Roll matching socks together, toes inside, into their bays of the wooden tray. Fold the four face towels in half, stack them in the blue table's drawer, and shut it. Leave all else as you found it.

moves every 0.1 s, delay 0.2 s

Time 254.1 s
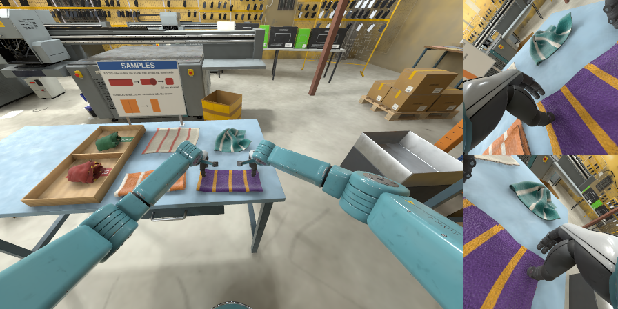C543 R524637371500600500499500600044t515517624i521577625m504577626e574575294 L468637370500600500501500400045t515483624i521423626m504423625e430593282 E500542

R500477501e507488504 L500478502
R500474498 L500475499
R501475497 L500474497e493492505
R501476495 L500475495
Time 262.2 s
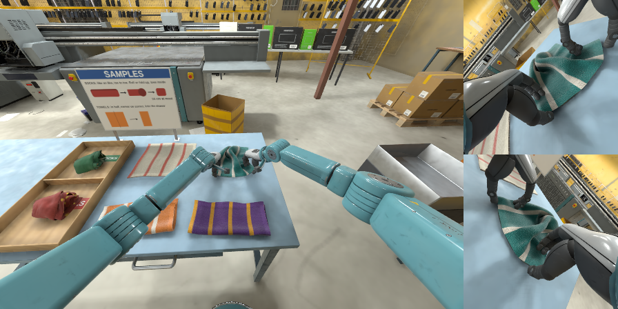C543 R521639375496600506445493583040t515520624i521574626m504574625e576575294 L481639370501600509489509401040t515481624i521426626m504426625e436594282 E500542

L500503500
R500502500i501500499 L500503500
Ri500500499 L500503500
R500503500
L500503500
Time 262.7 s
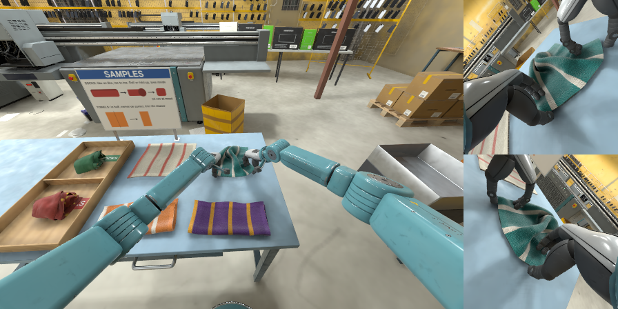C543 R521639375496600506445493583040t515520624i522574626m504574625e576576294 L481639370501600509489509401040t515481624i521426626m504426625e436594282 E500542

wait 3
Rt500505500i500496500m500495500 L500503501t500495500i500506500m500505500
R499502501501500500500 L500504502501500499500
R499503503501500501500 L500504503502500499500i500506500
R499503503501500501500t500504500i500496500m500495500 L500503502502500500500t500496500i500506500m500505500
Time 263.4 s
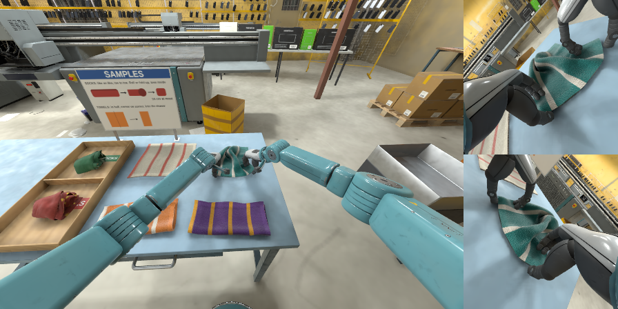C543 R521639375496600506445492583039t515520624i521574625m504574625e576576294 L482639371501600509489509401039t515481624i521427626m504426625e437594282 E500542

R499502503501500501500t500503500m500495500 L500503503502500500500t500496500i500506500m500505500
R499502503501500501500t500503500i500497500 L500504503502500500500i500506499
R499503503501500501500t500504500i500497500m500496500 L500504503502500500500t500496500i500507499m500505500
R499503503502500501500m500496500 L500504503503500500500t500496500i500506500m500504500
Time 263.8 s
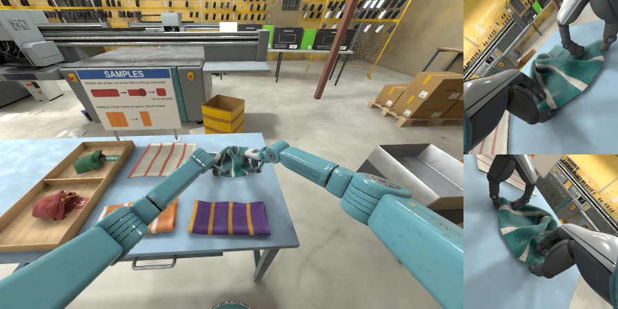C543 R521639376494599509445489583026t515526624i521568625m504567625e575576294 L482639372502599513489513401026t515476624i521435626m504434625e437595282 E500542

R499503503503500501500t500504500i500497501m500496501 L500504503504500499500t500496500m500504500
R499503503503500502500t500504500m500496501 L499504503504500499500t500496500i500505500m500504500
R499503503503500503500t499504500i500497500m500496500 L499504503505499500500t500495500i500506500m500504500
R499503502504500503500t499504500i500496500m500495500 L499504503507499500500i500506499m500504500
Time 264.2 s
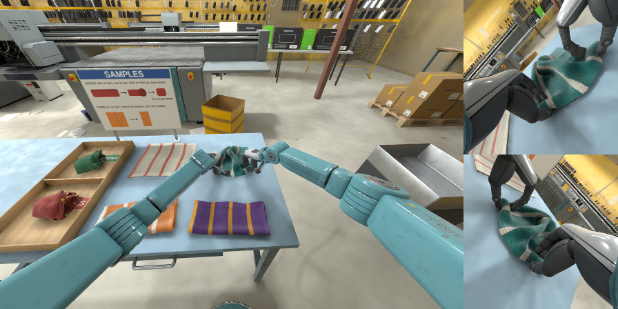C543 R520639377492599512445486582020t516529624i521564625m504563625e575577294 L482639373502599517489517402018t515473624i521441626m504438625e437595281 E500542

R499503502506500504500t500504500i500496500m500495500 L500504502508500499500t500495500i500506499m500504500
R499503502508500505500t500504500m500495500 L499504502510500499500t500495500i500506499m500504500
R499503502506500504500t500504500i500496500m500495500 L499504502508500499500t500495500m500505500
R499503501503500502500t500505500i500495500m500494500 L500504501504500500500t500499500m500505500
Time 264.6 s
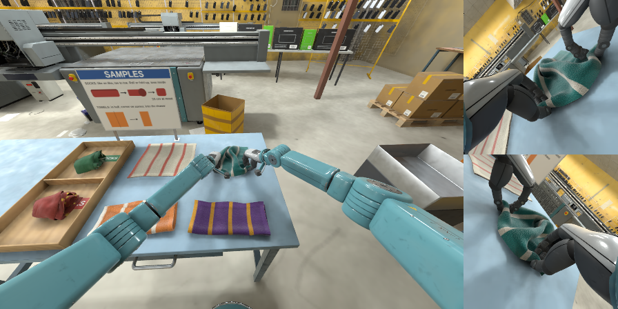C543 R519639378488598518446478581010t515533624i521560625m504557625e577579292 L482639374503597526490526404010t515469624i521445626m504442625e436598279 E500542

Rt500506500i500494500m500494500 Li500502499m500505500
R500504501t501501499i500493499m500494499 Lm500506499
Ri500493499m500494499 Lm500507499
R501504501t502517494i499488495m500493496 L499504500t500496499i500503499m500502499
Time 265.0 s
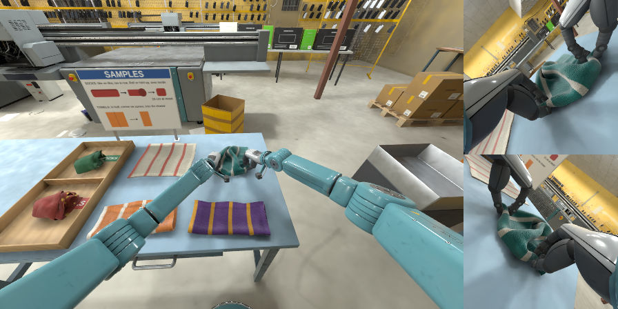C543 R519639379484596524447471580006t514534625i522558627m504552627e578581291 L482638375504594533490533406008t515469625i521446626m504446626e435599277 E500542

R501503500t504531488i498480491m501490494 Lt501483495i499512496m501506497
R501503500t506540482i497475487m501487492 Lt503470488i498520491m501510493
Lt505462482i497526487m501514492
Ri493481490 Lt505464483
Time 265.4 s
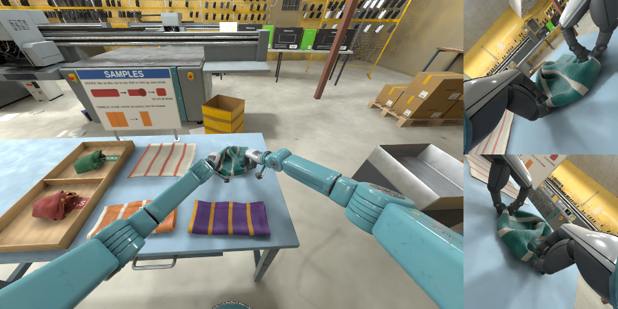C543 R519639378484596524447471580001t513536624i526552625m504552627e578581291 L482639375504594533490533406005t515468624i522447626m504448626e435600277 E500542

Rt506536482i496479489
hold
R500497499500502500500 L499498501t506464483
R501490498499504500500 L499491501499501500500i497525487m500514493
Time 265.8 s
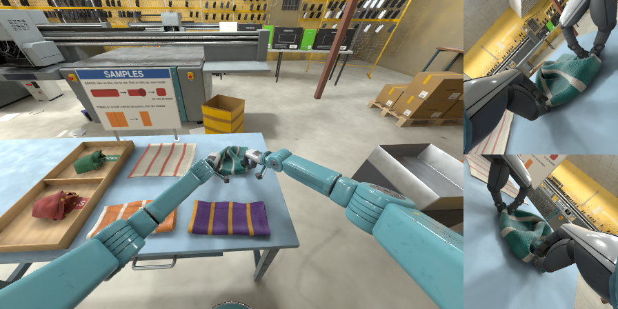C543 R519639378484596524447471580000t513538624i521552625m507553628e578581291 L482639375504594533490533406002t514466624i521448626m505448626e435600276 E500542

R501481498499507500500 L498481501498501500500
R502473499499509499500 L497473501498501500500m500514492
R503469499499510499500 L497469501498502500500t505463482
R503468499499510500500 L497468502497502501500i496525487m499514492
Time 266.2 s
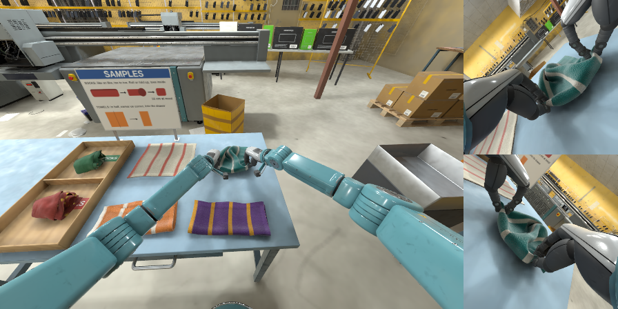C543 R520632377487596524455473585000t513538624i521552625m507553628e582581289 L481632375504595531489531406002t515466624i522448626m506449626e433598278 E500542

R502468499499509500500 L497469502i496526487
R502468500499508499500 L498469502498501500500
R502468501499507499500 L498469503m502514493
R501469502499506500500m498483490 L498469504499501500500
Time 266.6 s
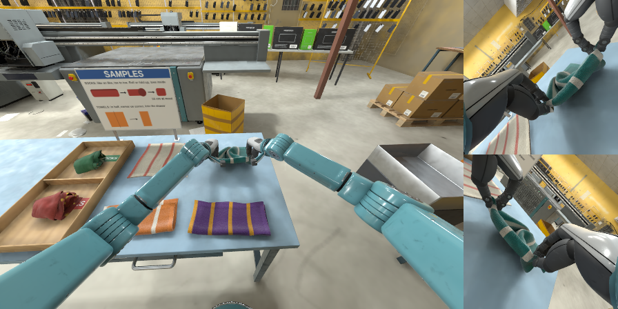C543 R521620377490597524465474590000t512538624i521552625m507554628e583579290 L480620375504596528487528405001t514466624i522449626m503450626e431594281 E500542

R501469503500505500500e500485507 L498469504499501500500
R500470503500505499500i498478489e499483508 L498469505498501501500t505462482m500514492
R501470505499505499500 L498469506
R501469506499504500500t509537481 L498470508
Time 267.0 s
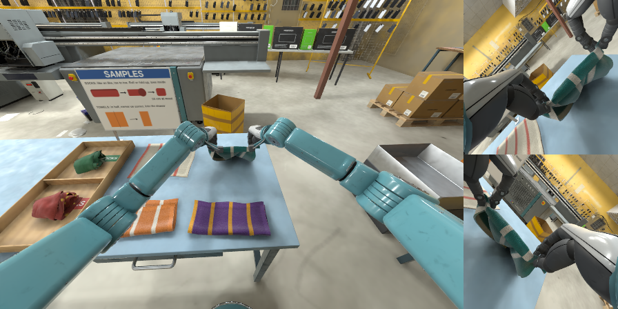C543 R522604378494597524474475593000t511538624i521552625m503553628e583572293 L479605377504597526485526405001t515466624i522449626m506450626e430587287 E500542

R501469507499504500500 L498470508499500500500i496526486e501479513
R501470507500504500500 L498469508m502514492
R500471508500503500500 L497471509
R500474508500502500500 L498473509
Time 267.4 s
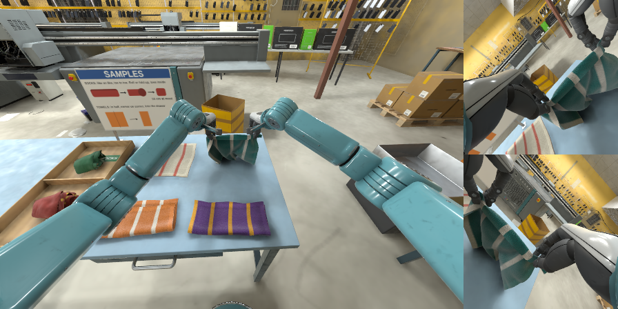C543 R522593381495597524479476595000t510537624i521551625m503553628e581567296 L479593380504597525485525404001t514466625i522449626m503450626e431581291 E500542

R500479507 L499479507
R501485505 L499485505
R501491503 L499491503
L499496502
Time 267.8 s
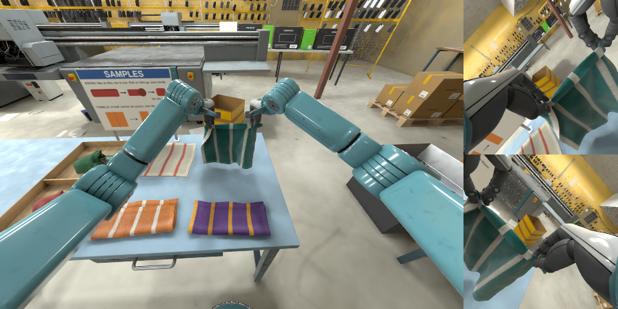C543 R522582384495597524482476595000t510537624i521551625m503553628e578561298 L478583383504597524485525404001t514466625i522449626m503450626e433573295 E500542

L499500501499500500500
L499501500
hold
Lt506461481
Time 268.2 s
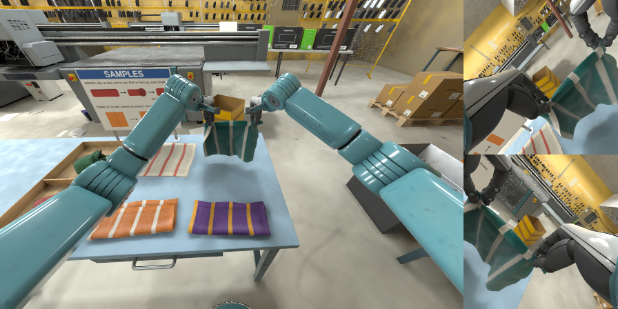C543 R522581384495597524482476595000t510537624i521551625m503553628e578560299 L478581384504597524485524404001t514466625i522449626m503450626e433571296 E500542

hold
hold
hold
hold
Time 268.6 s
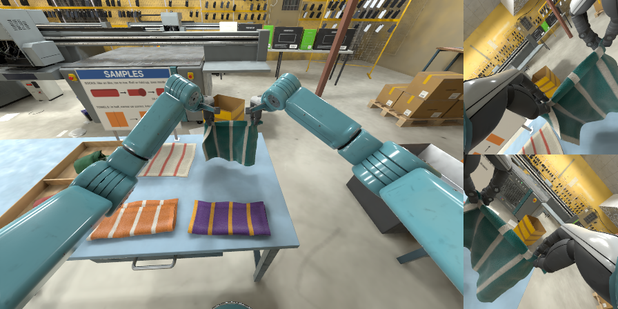C543 R522581384495597524482476595000t510537624i521551625m503553628e578560299 L478581384504597524485524404001t514466625i522449626m503450626e433571296 E500542

hold
hold
hold
hold
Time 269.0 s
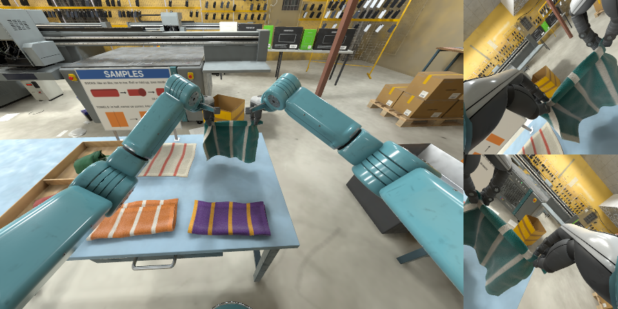C543 R522581384495597524482476595000t510537624i521551625m503553628e578560299 L478581384504597524485524404001t514466625i522449626m503450626e433571296 E500542

hold
hold
hold
hold
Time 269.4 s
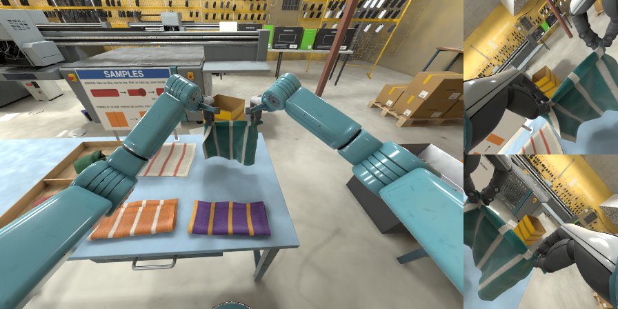C543 R522581384495597524482476595000t510537624i521551625m503553628e578560299 L478581384504597524485524404001t514466625i522449626m503450626e433571296 E500542

hold
hold
hold
hold
